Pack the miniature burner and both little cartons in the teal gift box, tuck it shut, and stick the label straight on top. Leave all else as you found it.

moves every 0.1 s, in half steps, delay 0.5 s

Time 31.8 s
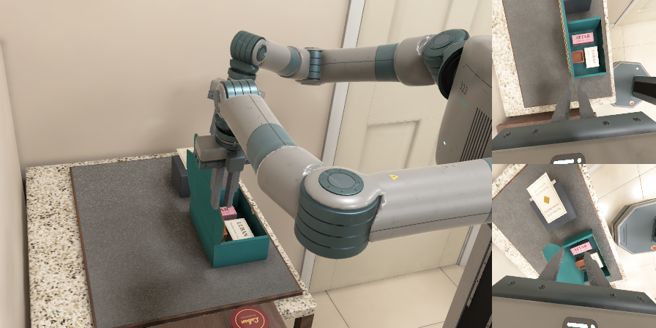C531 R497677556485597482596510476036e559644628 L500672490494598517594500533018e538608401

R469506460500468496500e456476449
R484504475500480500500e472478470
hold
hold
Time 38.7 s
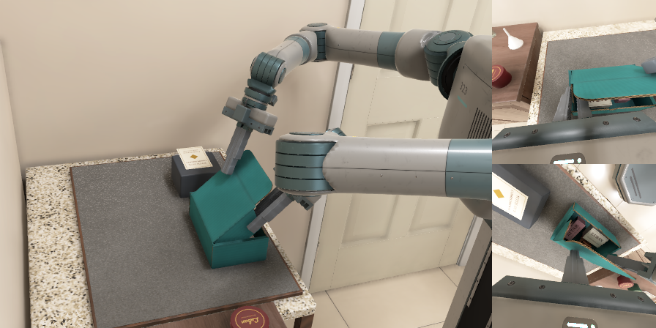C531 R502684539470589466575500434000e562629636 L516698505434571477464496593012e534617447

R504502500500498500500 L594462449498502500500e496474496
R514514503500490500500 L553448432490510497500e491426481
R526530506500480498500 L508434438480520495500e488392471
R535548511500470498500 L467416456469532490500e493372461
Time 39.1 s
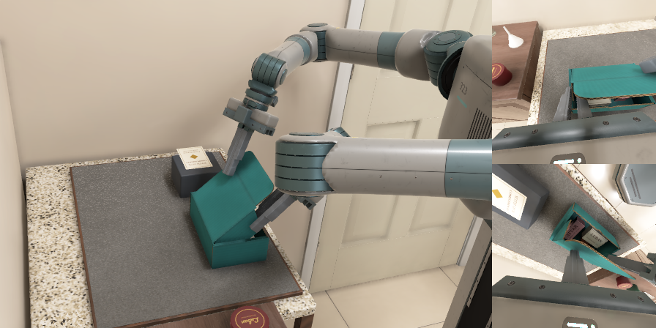C531 R502684539470589466576500434000e563629637 L520698506434572478464496593012e534618447

R539560513500464500500 L438402465459540487500e499362454
R535568513502462500500 L429388481455546485500e507356454
R529570510502466500500 L434384501453548485500e516362475
R522560508502470500500 L465400542451550484500e522386528
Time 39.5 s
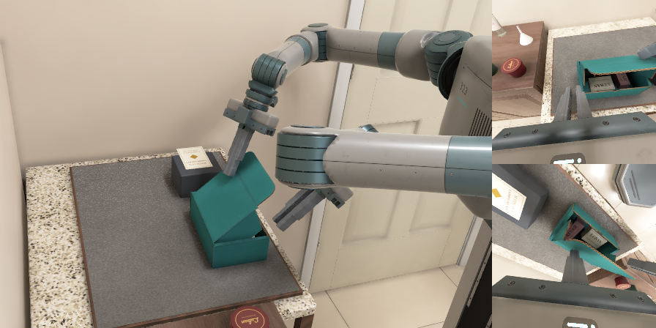C531 R503685539471589465577500437000e563629637 L533691501433572479467498595012e534615449

R514546505500480500500 L498426582451552484540e526420580
R494512500500498500500 L530464610451552484540e528456618
R475478490500516500500 L548496620453550485540e529486632
R449444478502532502500 L550520608459544487537e529508628
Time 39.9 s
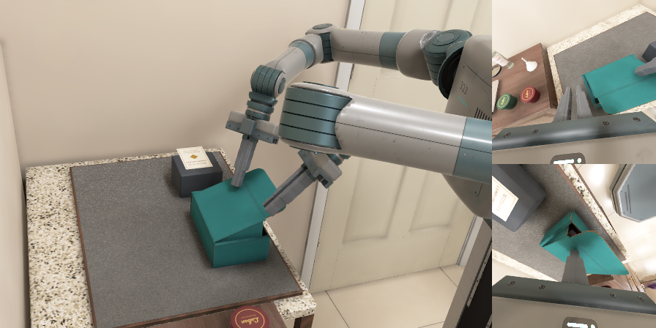C531 R508694541478589460587500450000e568631640 L525678496434571478486517597012e534594443

R434430463500536502500 L546532592465538489500
R430450443498514502500 L533538569474528492500e516542581
R435480427494484502500 L522538552482520495500e503564548
R442508418492458503500 L514530531e496558524
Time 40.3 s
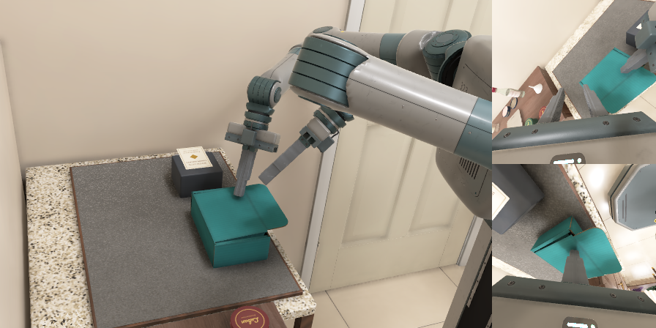C531 R510701542483589458592499461000e569633640 L522665509433571477519546587057e538578452

R448522418492446505500 L507516515496506498500
R455522425492448505500
R465520435492454505500
R474516450494464504500
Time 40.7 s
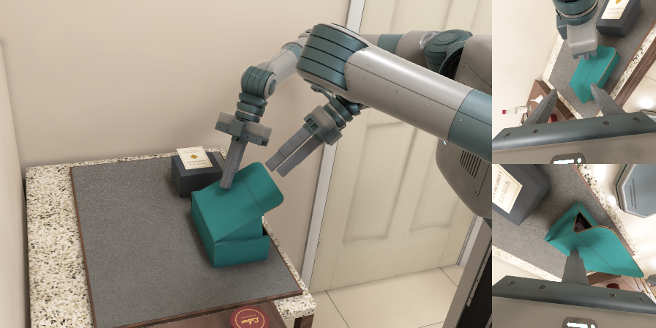C531 R500693536476589460586500448000e562632635 L529670523433570476538560570085e542580471

R481512463496472504500
R490508477498482502500
hold
R500498494
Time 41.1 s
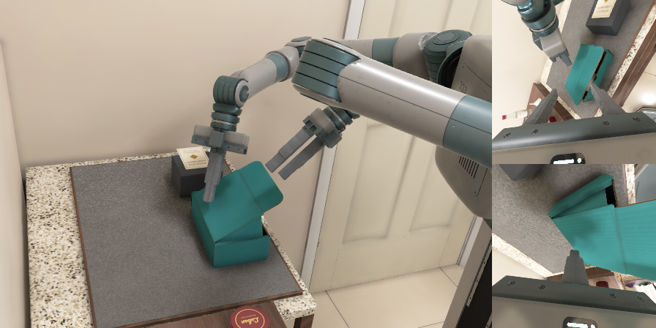C531 R492696525486587452596499471000e552636624 L530673526433571477542561567085e542587474

hold
hold
R502498498
hold
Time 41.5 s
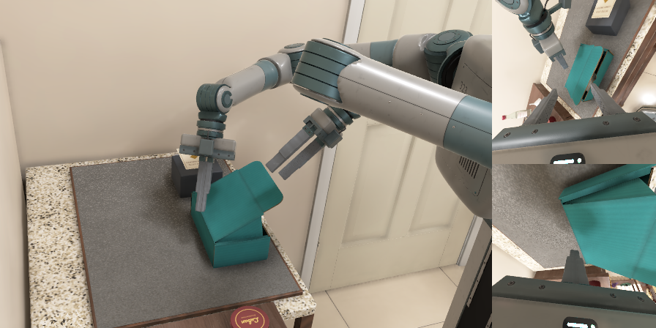C531 R487698518494585448599500489000e547639617 L530673526433571477542561567085e542587474

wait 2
R482518493 L490504493
R467540488500502500500 L481510489
R467560486 L475512488
R481566491 L477512488
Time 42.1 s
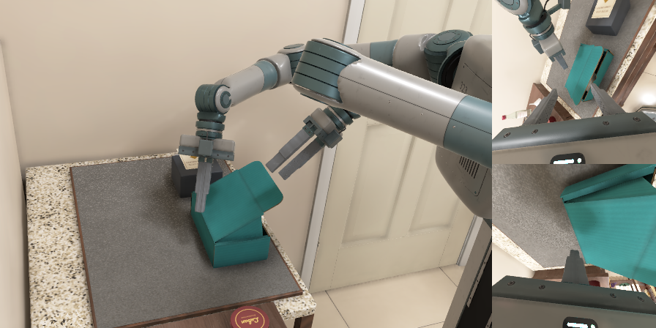C531 R487698517495585447599500490000e547639617 L530673526433571477542561567085e542587474

R504552500e504520494 L482510493
R520534505 L486508493
R520514505 L494514496
L498522496
L502530496
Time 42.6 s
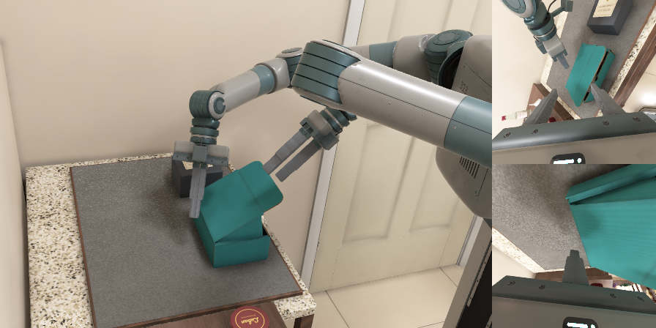C531 R483704516495585447599500489000e545642613 L528675525433571477542561567085e541588472

R504500498 L500532496
L496534496
L488534493
L477540488500498504500
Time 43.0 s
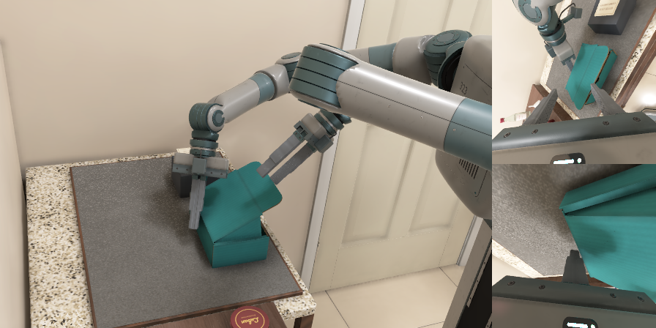C531 R484711517494585447599500489000e546644613 L525676525433571477542561567085e540589471

L461544483
L446548476e489548479
L434546471e486558469
Re504502502 L432542469e488558471
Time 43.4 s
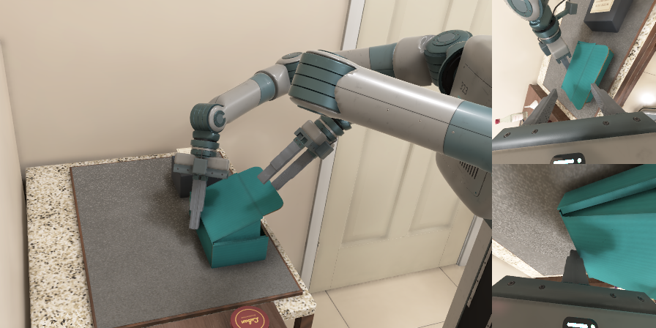C531 R484711517494585447599500489000e547644613 L526681525434572478543560567085e540592472

L451532478
L469518486
hold
L492502495
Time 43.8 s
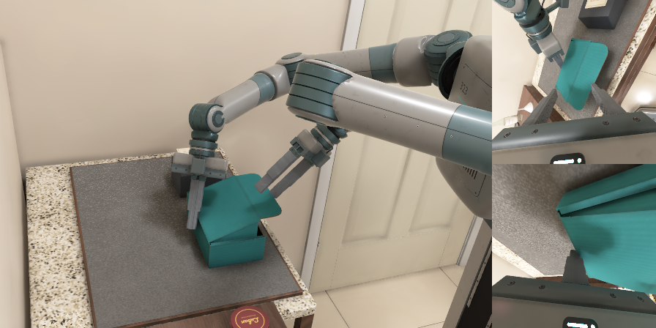C531 R483711516493585447599501489000e546644613 L524687525435573480545559567086e539597470

hold
hold
hold
hold
